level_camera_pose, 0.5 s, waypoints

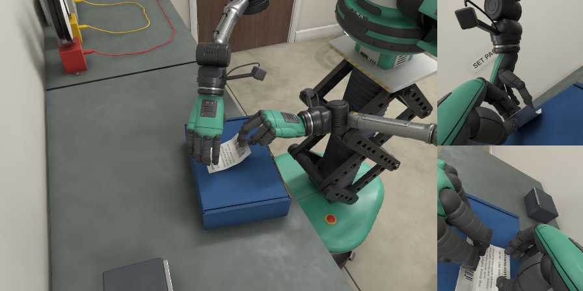R -5 592 551, 1 100 -1, -14 -1 -99, 35, tips 15 22 124, 21 72 125, 4 72 126, -13 72 121, -28 74 110. L 65 576 570, -72 67 -15, 66 74 14, 0, tips 15 -42 123, 23 -54 124, 6 -53 124, -10 -43 56, -22 -42 51. Base. Camera 687, 1 72 70, 100 -1 0
R499648388501600499486499401035t500500500i500500500m500500500r500500500l500500500 L516644393428567485566574514000t500500500i500500500m500500500r500500500l500500500 B500500500

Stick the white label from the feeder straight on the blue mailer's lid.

R499651388501600498486499401035i500500499 Lt500494498i499503499m499503498l501501501
